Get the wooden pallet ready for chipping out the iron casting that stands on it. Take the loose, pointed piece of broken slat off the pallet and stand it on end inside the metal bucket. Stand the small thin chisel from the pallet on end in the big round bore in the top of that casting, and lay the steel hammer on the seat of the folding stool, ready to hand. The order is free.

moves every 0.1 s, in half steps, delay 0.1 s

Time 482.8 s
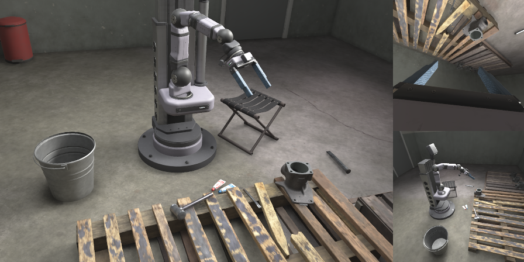C531 R574658592555565448568501573128e484606686

hold
R497504497499500502500
R493512492498498507493
R489526482498494513500
R482540474495492518494
R475552466495490524500
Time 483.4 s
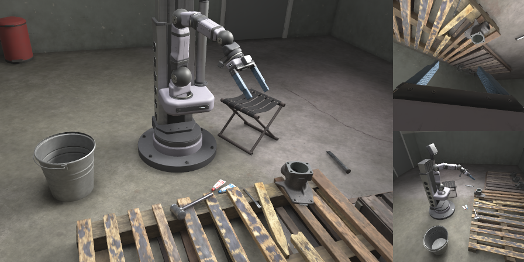C531 R572662589552568448566507575115e485606685

R469562457494488531493
R466566454493486533500
R462568455493484533493
R462568455495484533500
R460568455497484532493
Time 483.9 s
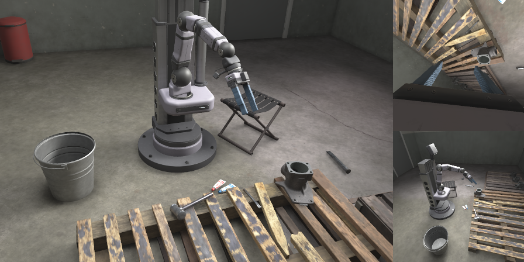C531 R562681577536579450548530582101e494607673

R458566456499482532500
R456566457499482532494
R456568457499482532500
R455568459501480531493
R451568460503478530500
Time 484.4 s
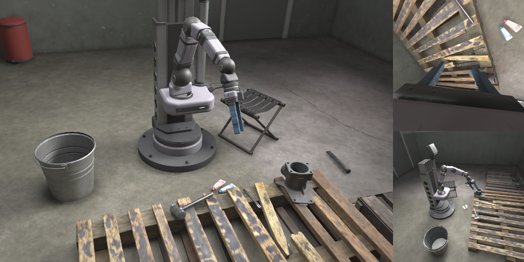C531 R550699565520587455522540589081e500611660

R451568460503478530492
R449570461505478530500
R449570461504478528493
R445568462503478526500
R443568462506476527493
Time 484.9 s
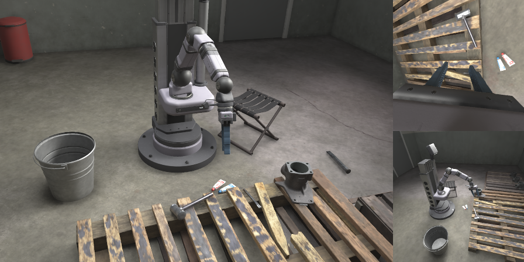C531 R536718555504592462492538592066e504619645

R443570462508476527500
R441572463507476525492
R440570466507474525500
R438570466509474524493
R434572467509474524500
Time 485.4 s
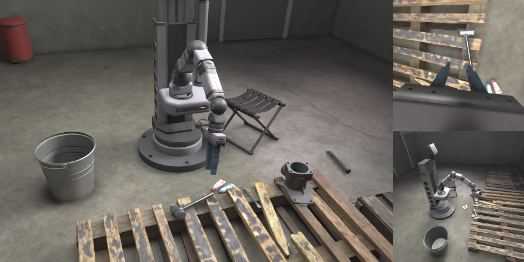C531 R520737545491595469462525589044e505631630

R432574468509474522494
R437568470508474521500
R443560475509478518500
R457544481506484515500
R469530488505490509500
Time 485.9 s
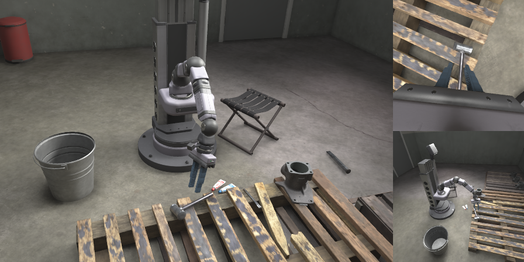C531 R504755539480595475441509580038e503645619

R486514494501494504500
R495506497501498502497
R500500500498498501497
R500500500500500500500
hold
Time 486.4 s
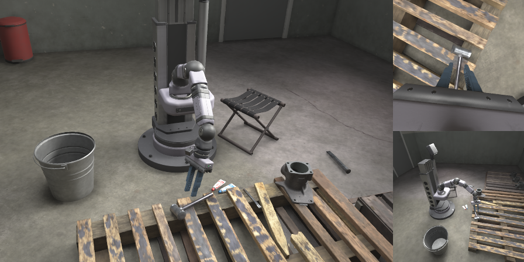C531 R502757538479594474438507578035e503647618

hold
hold
R498510499
R495522497
R490540495
R485552492
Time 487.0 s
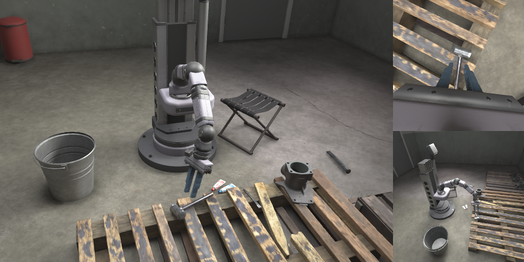C531 R502760537479594475439507579035e502650617

R485558490
R488554487
R490546488
R491536490
R494522493
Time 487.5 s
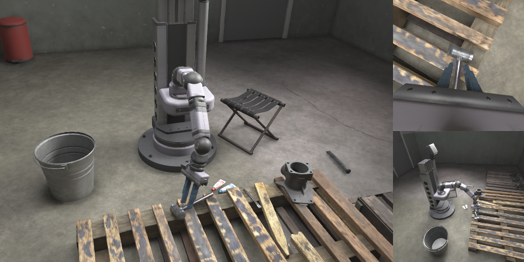C531 R498774535479594475439507579035e501661612

R497512497
hold
R499504498498500501465
hold
hold
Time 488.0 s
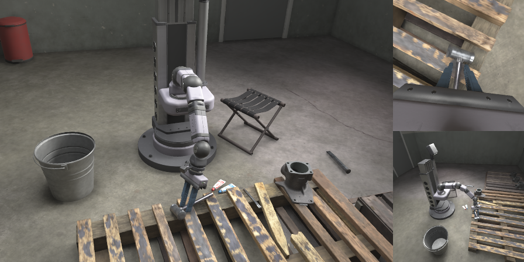C531 R498775534478594475439507579035e501662612

hold
hold
hold
hold
hold
hold
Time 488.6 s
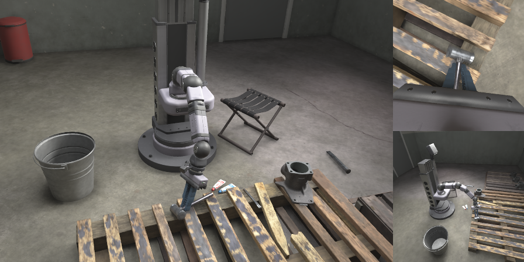C531 R497776534478594475439507579018e501662612

hold
R501496498
R501484498
R504464499
R510442499500496500500
R530434502498490501500
R551434510499484502500
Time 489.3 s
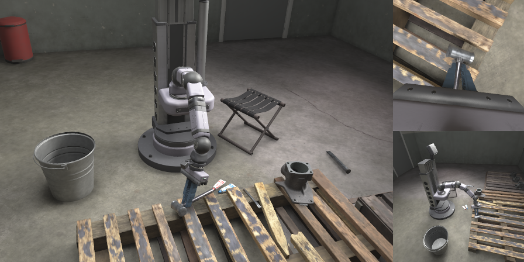C531 R500767535480595475436507577018e502655614

R574444518501476502500
R594456522501470502500
R603468530501468502500
R606468534501466502500
R605468538501464502500
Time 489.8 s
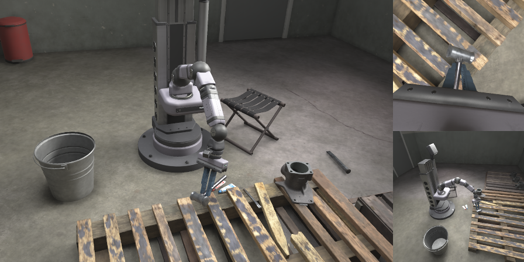C531 R521758540485595471420505559018e509648620

R604470542501464504500
R601470545499464502500
R598472550501464502500
R595472555501464502500
R595470560499464502500
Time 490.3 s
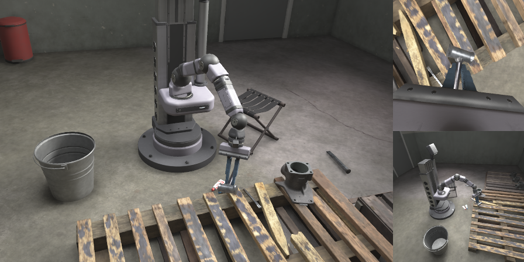C531 R549752553493595469404502529018e519642628

R592472565499464502500
R591472567499464502500
R585472571499464502500
R582472574498464501500
R579474579500464500500
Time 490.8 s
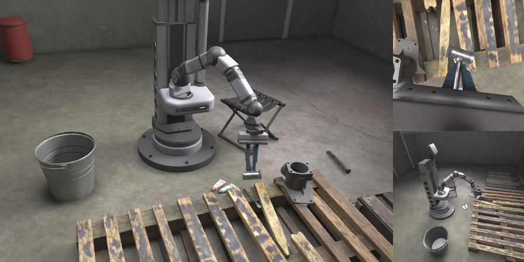C531 R573746571502594467400500495018e527636639

R578474581499462502500
R572472583499462502500
R570474588498464501500
R566474591498464501500
R561476595496462501500
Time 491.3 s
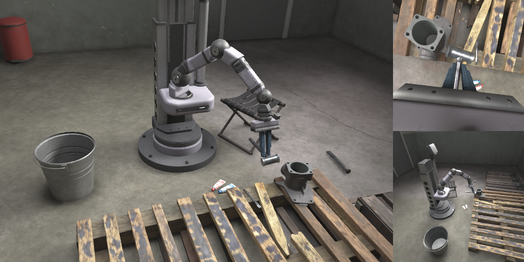C531 R593741593512594469408498461018e532631650

R555476596496462501500
R551476597498462501500
R550474600498462501500
R545476604496462501500
R539476605496462501500
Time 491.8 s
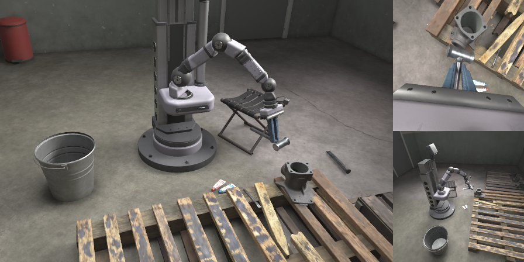C531 R608736620520594473428496431018e534627662

R533478607498462501500
R530478608498462501500
R526478609496462499500
R519478609496462499500
R514480611496462499500
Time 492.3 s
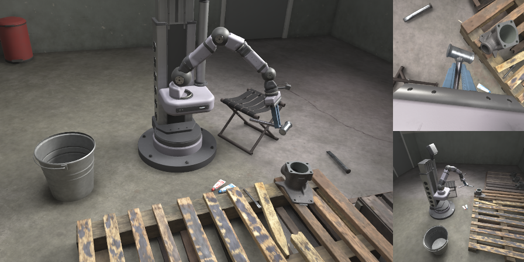C531 R617732652529594480461492408018e533623676

R509480610498462499500
R505480609498462499500
R499480609496462499500
R495482610496462499500
R490482607496462499500
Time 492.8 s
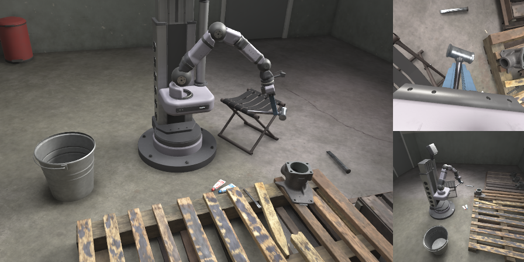C531 R618729679534593487492489401018e530620684

R485482606498462499500
R479482606498460499500
R477482605498460499500
R472484604495462497500
R467484601497462497500
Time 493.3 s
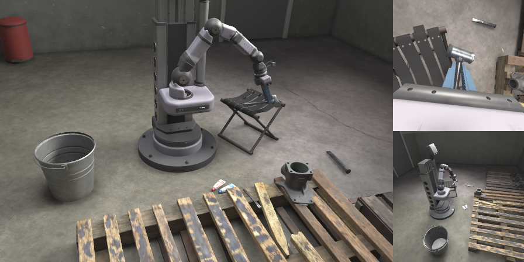C531 R613726707537593497528486405018e525618692

R460484599497462497500
R459486595498464499500
R461486587498466499500
R464488571498472499500
R473490550499480496500
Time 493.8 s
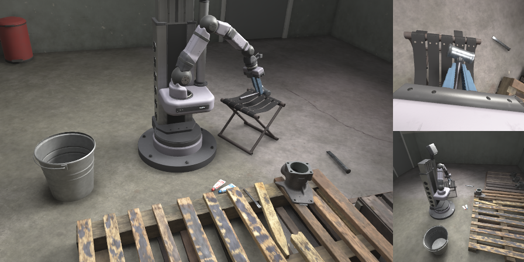C531 R603724733537593506558482421018e520616699

R482490530499486498500
R491490513
hold
hold
hold
R500494500501500498500
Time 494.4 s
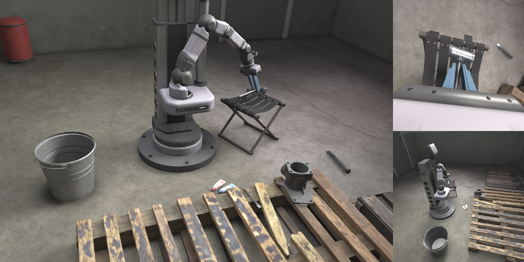C531 R600723738537593509565481426018e518615700

R500498500
R500502500
R502514499
R504526499
R503534497
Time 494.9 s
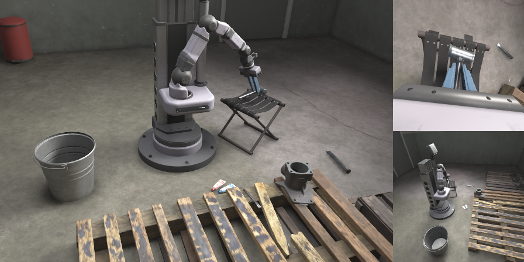C531 R601727739537592509565481426018e519616701

R502534499499498498500
R502528499
R500520500
R500512500
R500504500
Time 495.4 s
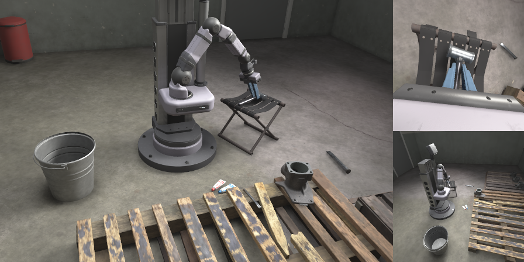C531 R601736738538592509565481427018e524619704

R500500500
hold
hold
R500504500500500500516
hold
hold
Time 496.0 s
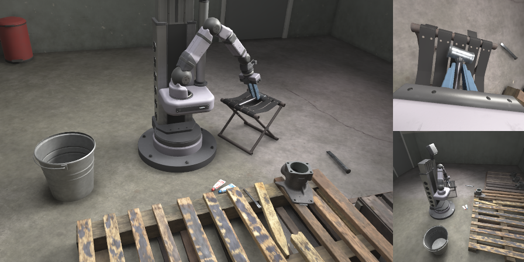C531 R602737739538592509565480427033e524620704

R498502499
hold
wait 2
R496490499
R493476496
R490458488500498500500
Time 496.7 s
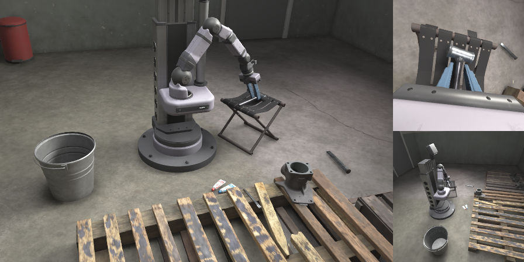C531 R601735738538592509565480427033e524619704

R491448478498496499500
R503444462494492495500
R516452441490490495500
R529466421486486494500
R538478408483482492500
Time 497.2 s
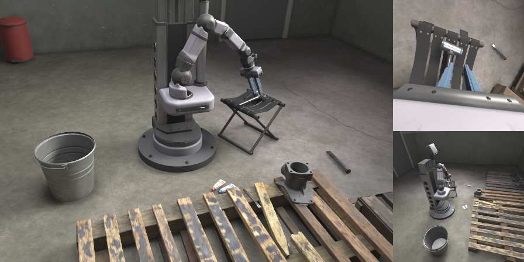C531 R602722728540591507569475432033e516614697

R540486401481482493500
R539488397481482493500
R532492395480482495500
R526496390478482496500
R520502392479482498500
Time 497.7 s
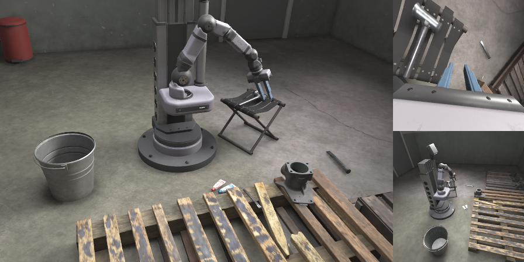C531 R612719697545589498578460453033e517613688

R514506392477482500497
R510508391477484500500
R505510390478484502500
R499514390478484504500
R495516391479482506500
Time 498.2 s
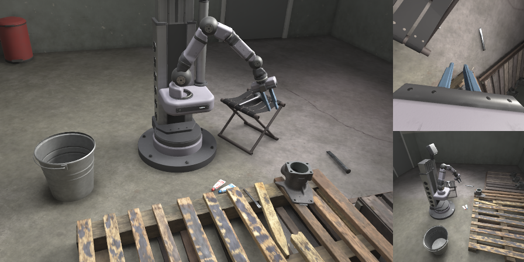C531 R614722668544589488585454474030e520614681

R489520393479482508500
R484524394480484510500
R478528396480484510500
R476528397480484510497
R472532398482484511500
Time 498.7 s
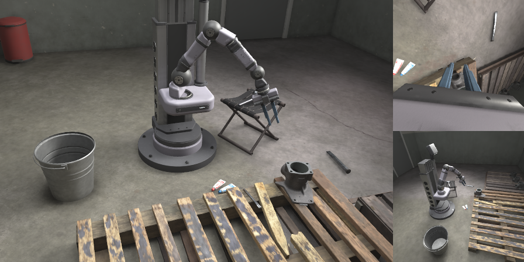C531 R609729640539590479591460497027e523617672

R467534401485484513500
R462536405486484515500
R458538408486484515500
R457542409487484514500
R453544412490484515500
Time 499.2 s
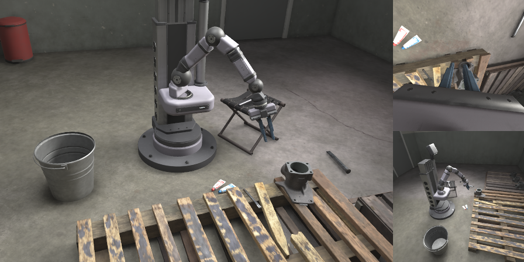C531 R598739614531591474595472515027e527622661

R450546415490484515500
R447546418490484515500
R443550421492484515500
R440550424494484514500
R439552428494484516500
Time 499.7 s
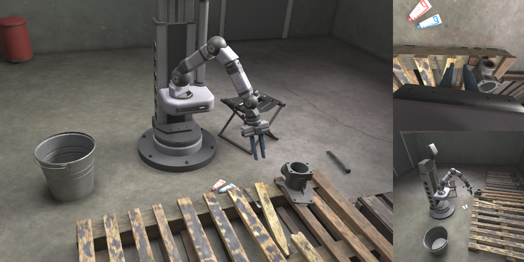C531 R585751595523593472594486530027e528628650

R438552431494484516500
R443550440496486514500
R450542450496488509500
R465530465498492507500
R477518478497496505500
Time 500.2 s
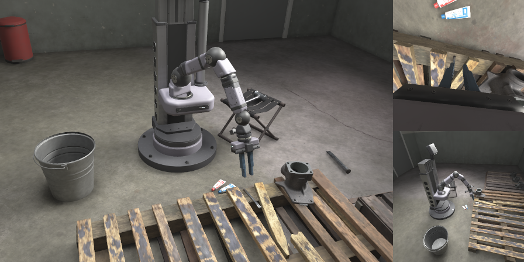C531 R570764579516595471590498543027e527637638

R488508489
hold
R500500500500500500500
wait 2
R503512497
R504528493
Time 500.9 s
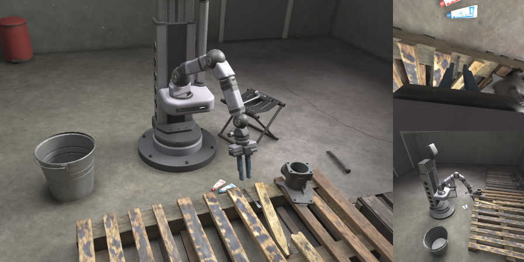C531 R568766577514594471590500544027e527639635

R506548486
R508560479
R509562481
R508550485
R505532490
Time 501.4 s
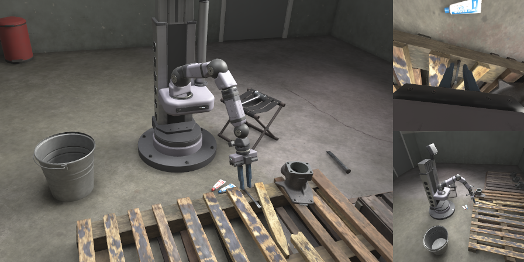C531 R570778573514595471590500544027e530650630

R502518493
R501510496500500500472
hold
hold
hold
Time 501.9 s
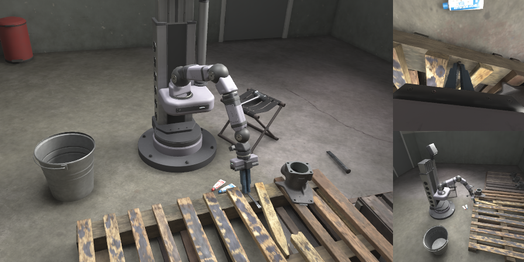C531 R571782571514595471590500544010e531653629

hold
hold
R498502501
R498492501
R500472500500502500500
R504450499499504498500
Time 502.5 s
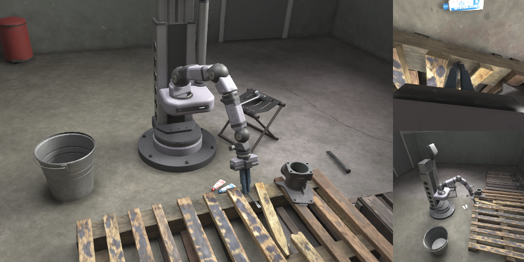C531 R570781572514595471590500544010e530653629

R508442500499510496500
R512442499498518494500
R518446497499526490500
R524450495498532486500
R526456495500534485500
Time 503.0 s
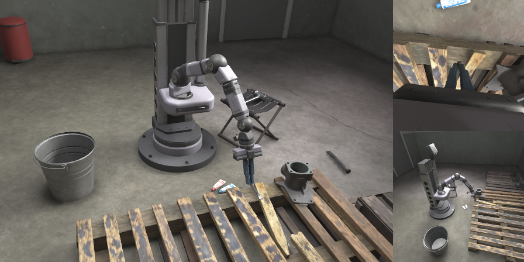C531 R574766571515593468596494529010e529644634

R526460497500534485500
R526460497497534484500
R526460495497534484500
R526460497499534484500
R526464497499534484500
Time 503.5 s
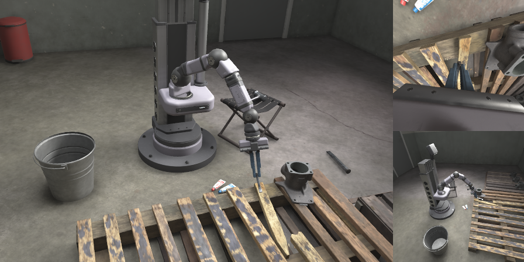C531 R581754570517591461598479494010e529638639

R526462497499534482500
R526464497499534482500
R526466497499534482500
R526468497498534480500
R527468498498532480500
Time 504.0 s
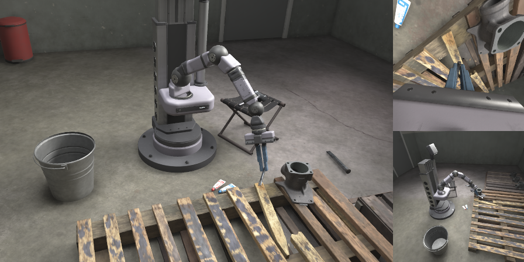C531 R588745569519587454586463465010e530635643

R525468499500532479500
R525470499500532479500
R527470498500532479500
R527472498500532479500
R525472499500532477500
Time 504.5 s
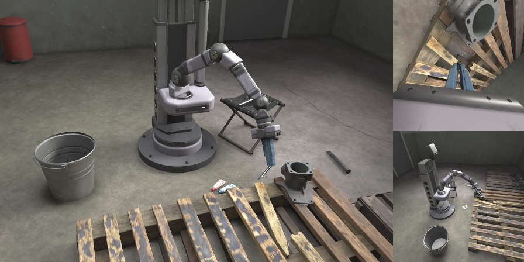C531 R595737568521583449563449442010e532634646

R527474500500530477500
R527474498501530477500
R525476499501530477500
R525476501501530475500
R527476500501530475500
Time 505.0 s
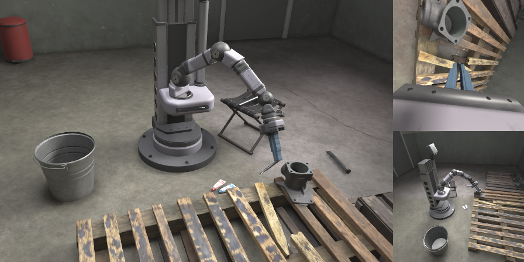C531 R602730568523579443532438428010e533634648

R525478501501530475500
R525480501501528475500
R525480501503528474500
R525482501503528474500
R528482502502528472500
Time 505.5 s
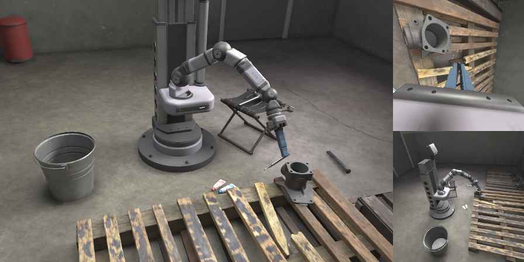C531 R609725569525574438497437423010e535634650

R528482502502526472500
R526482503502526472500
R526484503502526472500
R526484503502526472500
R526486503504526472500
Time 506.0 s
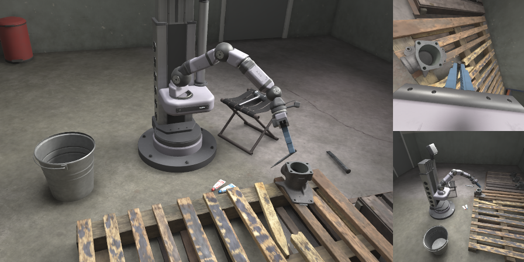C531 R616720569528569433462444427010e538636652

R526488505504524472500
R526488505504524470500
R526488503504524470500
R526490503504524470500
R526490505504522470500
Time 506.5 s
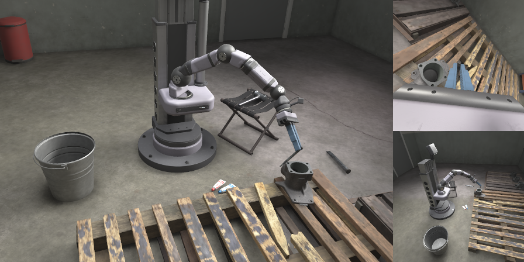C531 R623718570530564429436459435010e540638654

R526490505504522470500
R524492505505522467500
R525494507505520467500
R526492505506520469500
R524494503504518472500
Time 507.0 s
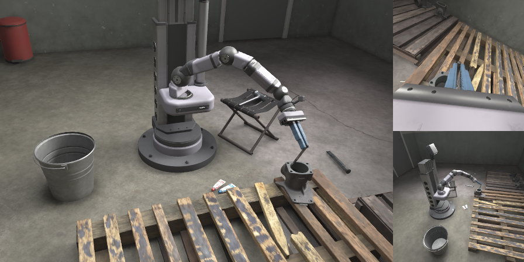C531 R630715572533557425414486451010e544642655

R518496505503516476500
R514496504503510482500
R509498504503506489500
R504500501
hold
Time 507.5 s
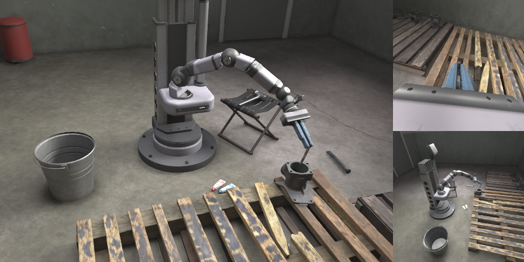C531 R634715573534555424409500459010e546644656

hold
R499508498
R499518498
R500534500499500498500
R502546499
R502556499
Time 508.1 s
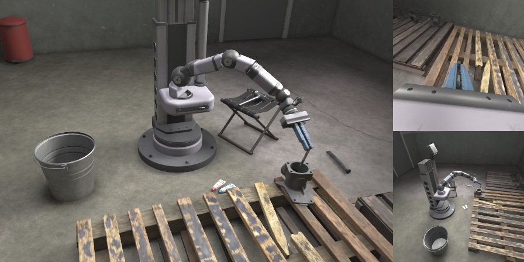C531 R634720572535554424409500459010e547647655

R501556498
R501558498
R501558498
R501556498
R502552499
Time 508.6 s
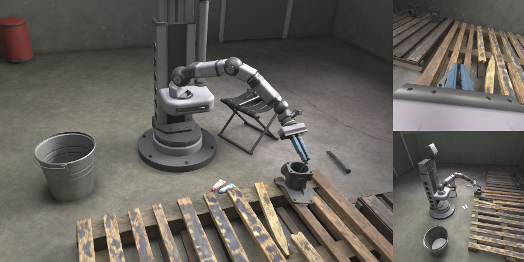C531 R634736572535554424409500459010e551657653

R502544499
R502532499
R500520500
R500512500
hold
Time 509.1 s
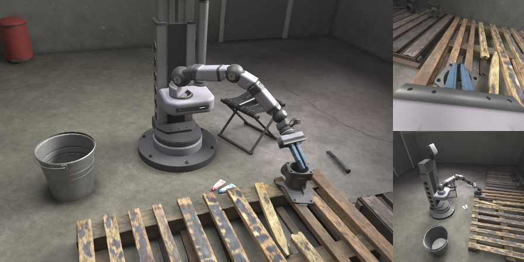C531 R634745572535554424409500459010e552662653

hold
hold
R500500500500500500518
hold
hold
